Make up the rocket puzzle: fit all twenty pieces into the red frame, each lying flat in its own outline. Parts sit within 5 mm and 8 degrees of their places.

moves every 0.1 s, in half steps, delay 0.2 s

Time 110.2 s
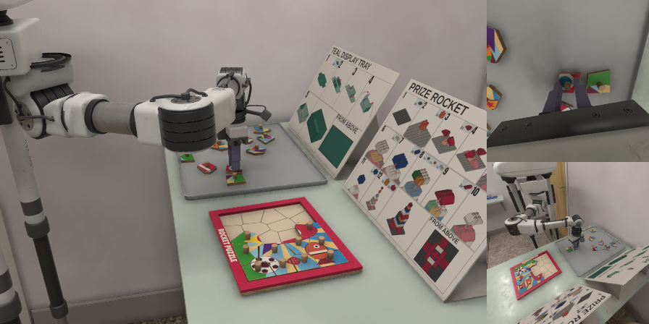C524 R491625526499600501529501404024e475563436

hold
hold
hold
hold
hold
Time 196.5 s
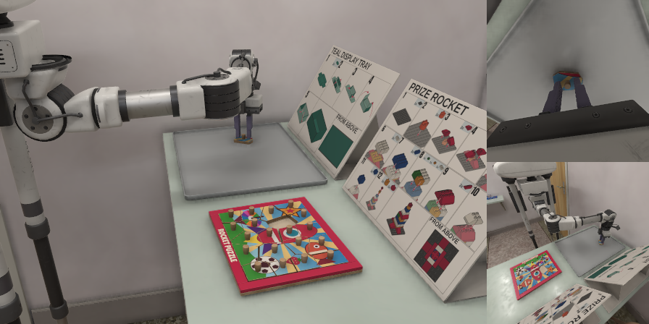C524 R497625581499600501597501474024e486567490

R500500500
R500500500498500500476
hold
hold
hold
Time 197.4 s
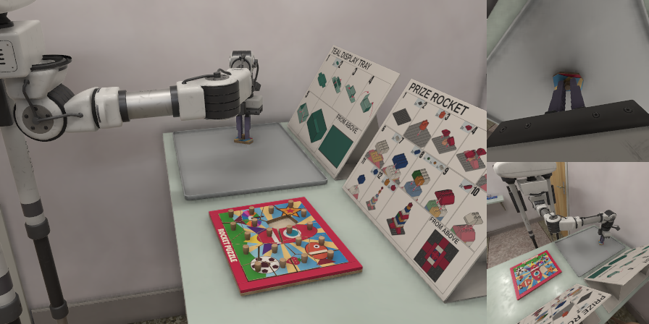C524 R497625581499600500597501474011e486567491

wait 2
R500480500
R500460498502502500500
R502450484502508500500e500468482
R506456464500518500500e502472468
R513468438498532500500e503478440
R515478414500544500500e503486418
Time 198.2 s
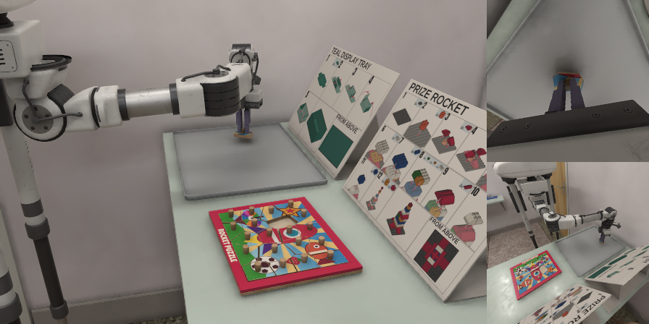C524 R497619580499600501596501472011e486564489

R519490388500556500500e499494394
R521492372500566500500e491496380
R524498362500572502500e481496372
R524500360500572502500e471494372
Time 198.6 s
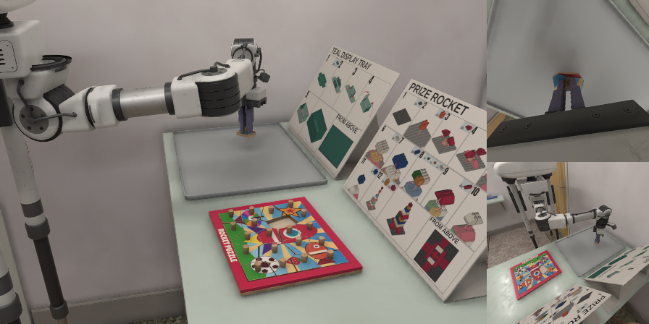C524 R500614564500600501585500447011e486561474

R524500360500572502500e463494378
R524500362498570500500e455496381
R524500362498570500500e449496389
R524498362500572500500e443498395
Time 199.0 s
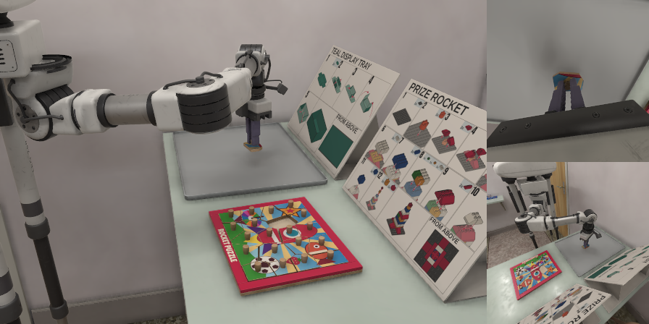C524 R505614536500600501549501413011e480560448

R524500360500572502500e439498403
R524500360500572502500e435496411
R524502360498570502500e433494419
R524504362498570500500e431498425
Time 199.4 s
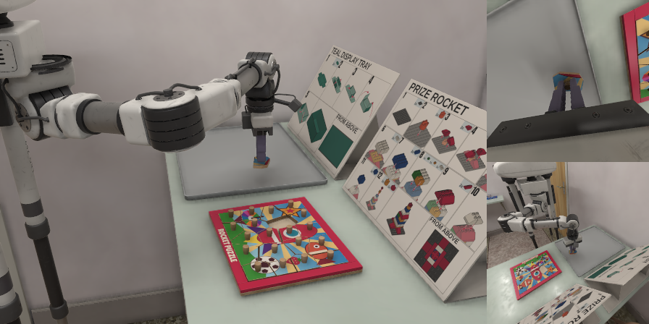C524 R509614509500600501501501400011e469559427

R524506362498570500500e433500435
R524510364500570500500e433502441
R521512376500564500500
R517512396498554500500
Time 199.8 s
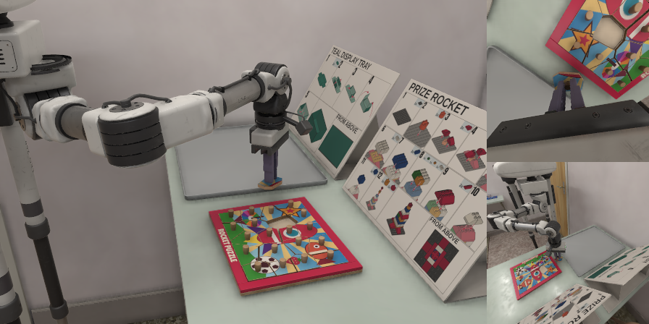C524 R514615481500600501454500411011e455559412

R513510424498538500500
R509508448498526500500
R504504472500514500500
hold
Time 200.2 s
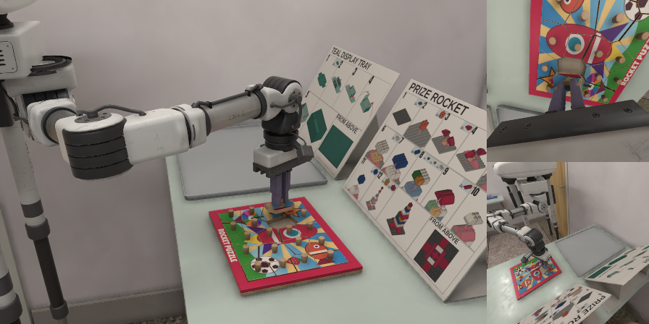C524 R517617460500600501424500435011e446560404

hold
hold
hold
R500508500
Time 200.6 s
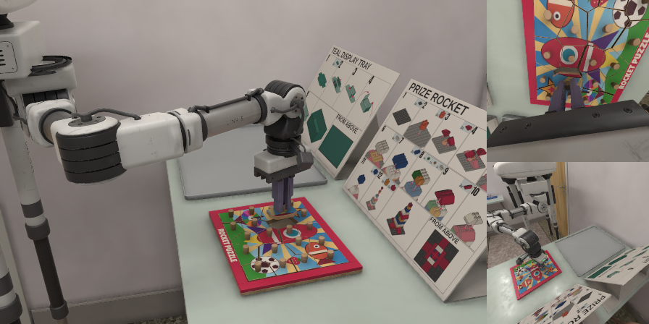C524 R518617456500600501420500440011e444561403

R500518498500498500500
R500524498e500508498
R500524500e496506496
R500520500e498502498
R500518500e498510498
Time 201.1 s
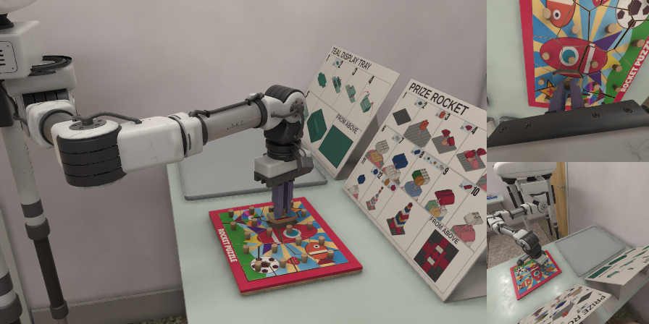C524 R518620456499600501421500439011e444562403

R502508500e498504498
R500504500
hold
hold
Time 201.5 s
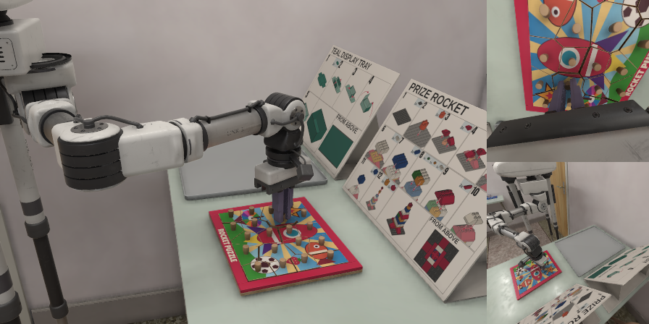C524 R518623456500600501421500439011e444563403

R500502500
R500504500502502500500
R500506500
R500504500500500500513
hold
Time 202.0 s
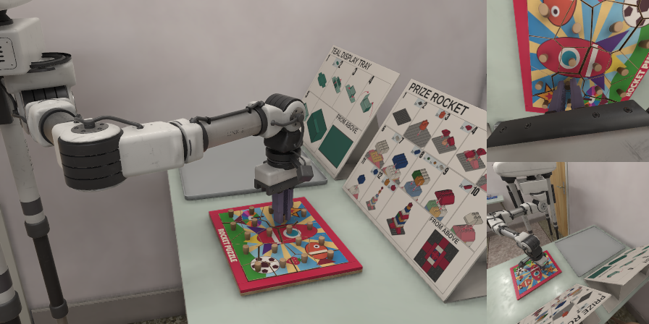C524 R518624456500600501421500439011e444564403

hold
hold
hold
hold
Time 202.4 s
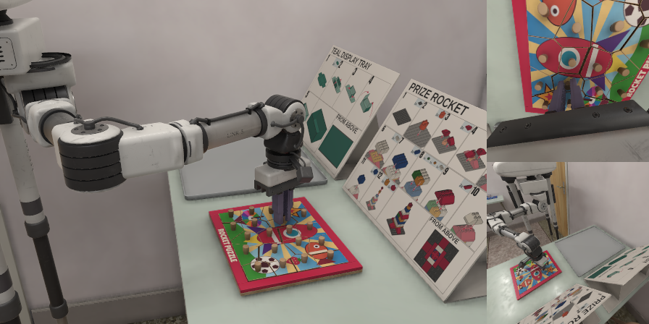C524 R518624456500600501420500439011e444564403

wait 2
R500482500
R500462500
R492438498
R480424496500500500540e480458492
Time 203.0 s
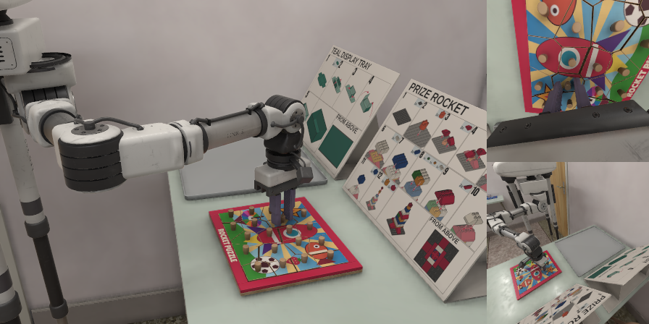C524 R518624456499600501421500439024e444564403

R464414492500500500540
R452412489500500500540
R446418489500500500540
R444428489500500500540
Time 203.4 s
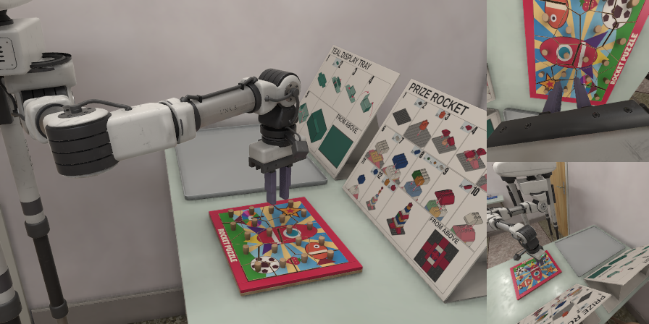C524 R514609455500600501421500439024e441556402

R450446491500500502540e458470486
R460464492500500502540
R478482496500500502540
R492494498502500500540
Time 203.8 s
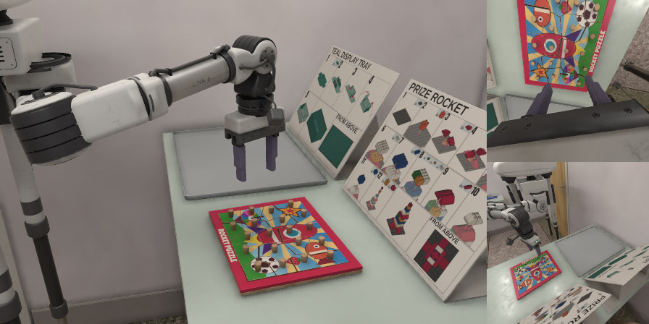C524 R504595453500600501421501439064e432550398

R500500500502500500540
R500500500500500500540
R500500502500500500531
hold
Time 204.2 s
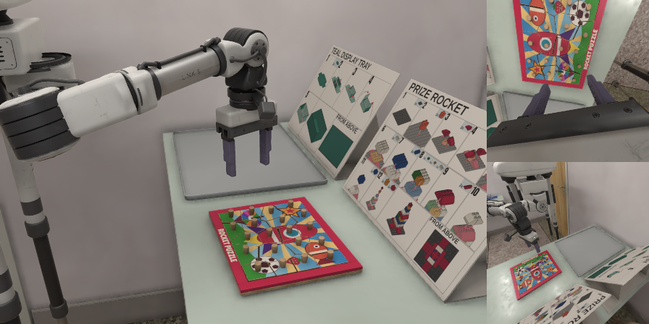C524 R501592452500600501421501439079e429549397

hold
hold
hold
hold
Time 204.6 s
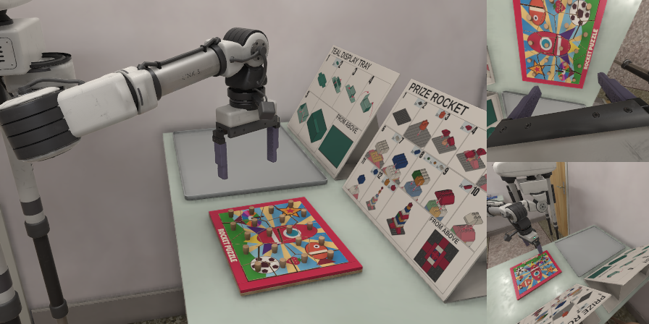C524 R501592453500600501421501439110e429549398

hold
hold
hold
hold
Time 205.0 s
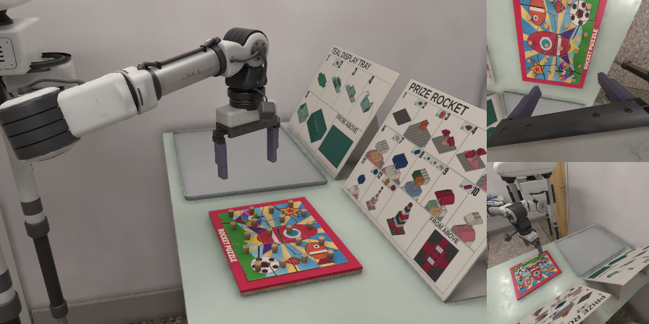C524 R501592453500600501421501439110e429549398

hold
hold
hold
hold
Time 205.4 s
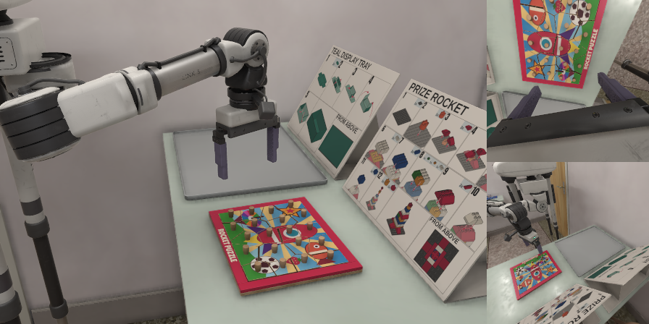C524 R501592453500600501421501439110e429549398

done
